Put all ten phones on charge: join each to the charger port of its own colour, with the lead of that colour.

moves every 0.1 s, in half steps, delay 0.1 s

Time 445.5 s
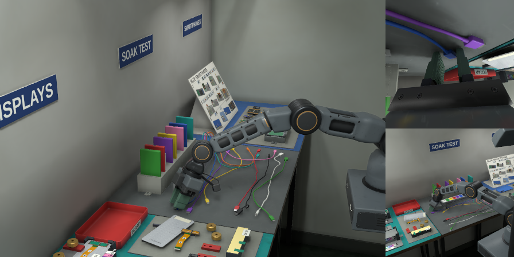C519 R488696617457588481541500409025e589622631

R502460501493500514500
R502440499488498526500
R504440501484498533500
R505454503484500533500
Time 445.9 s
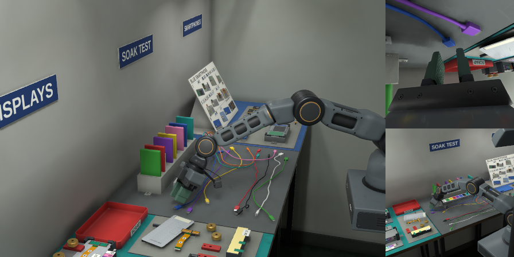C519 R488685617443578473542499409025e593609633

R505470503489500528505
R502484501492500523500
R501490502491498521500
R501498502491498519500
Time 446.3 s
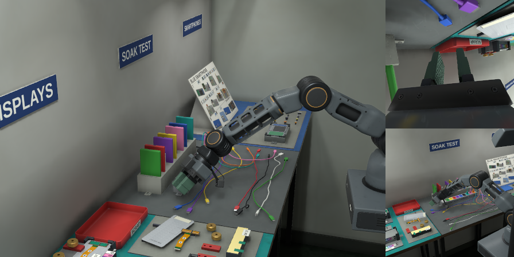C519 R489681618431566469541500409030e596603635

R501506502491500519500
R502520501491500521500
R501532504493500520500
R499540504
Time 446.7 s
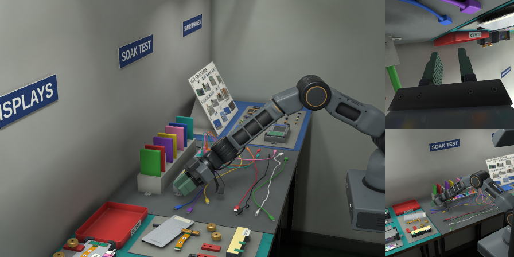C519 R490685618422552464542500409030e595606636

R499538502499500504500
R500522500
hold
hold
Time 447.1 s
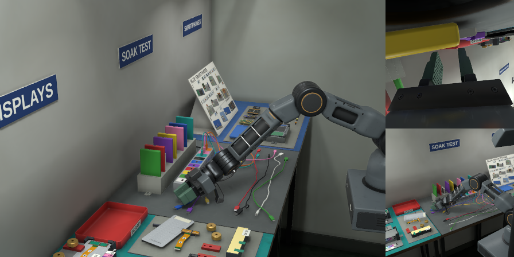C519 R490690618422550464542500409030e593609636

R497502497500490500492
R496504493500478500500
R496508493500474500500
R496506493500476500500
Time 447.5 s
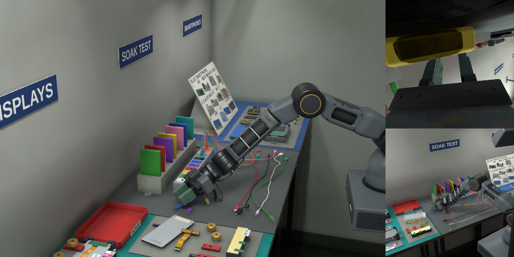C519 R489691617426550456551500414030e592613638

R498510494500484500500
R499514498
R500512500
R500510500
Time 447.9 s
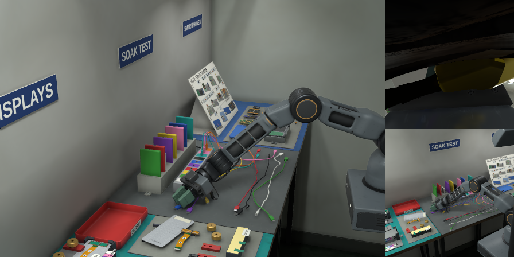C519 R489693616430550449559500419022e591616639

hold
hold
R500502500500500500478
hold
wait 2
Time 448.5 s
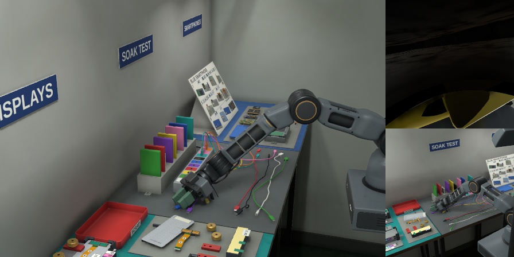C519 R489694616430550449559500419022e590616639

hold
hold
hold
hold
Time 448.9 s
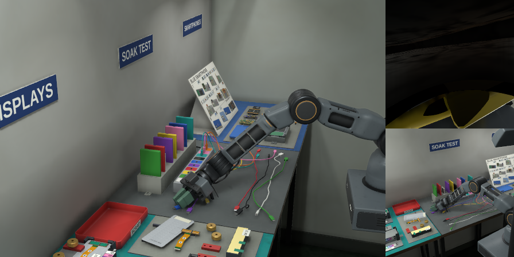C519 R489694616430550449559500419013e590616639

R501478502502500499500
R503450503506496500500
R506420509520486505500
R509404518536476509500
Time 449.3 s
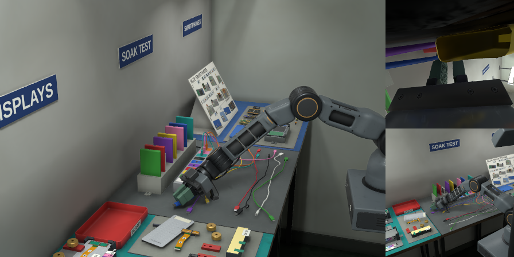C519 R489687617431551449561504421013e593609640

R512404530544470511500
R517414539549468512500
R517426547551466511500
R518436553551464511500
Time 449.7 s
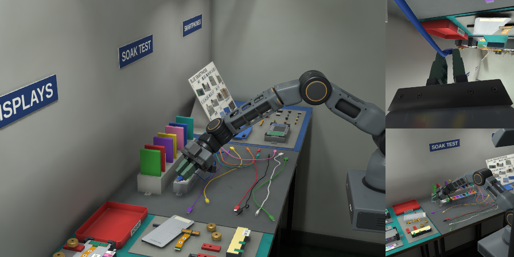C519 R492665626438563454577537448013e600597642

R519448557551464511500
R518456561551464511500
R520464565552462509500
R521472569552462509500
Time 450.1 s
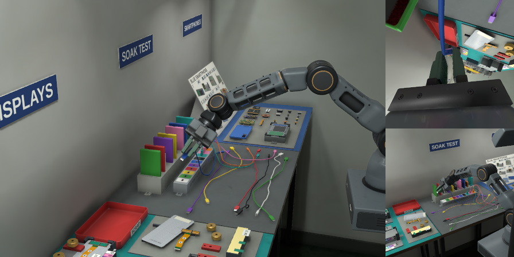C519 R496656637443573462581556483013e605592645

R521480571552462507500
R521488571551462505500
R520496573551460505500
R520502575551460503500
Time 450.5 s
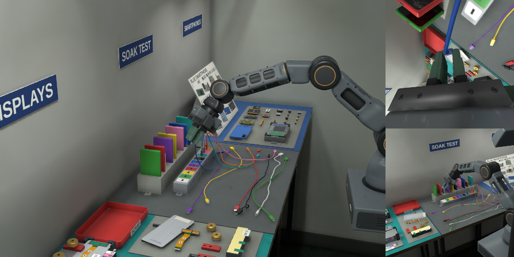C519 R500652653447582476576558530013e607590649

R520510575551462503500
R520518575550462501500
R518528574549462499500
R518538574549460497500
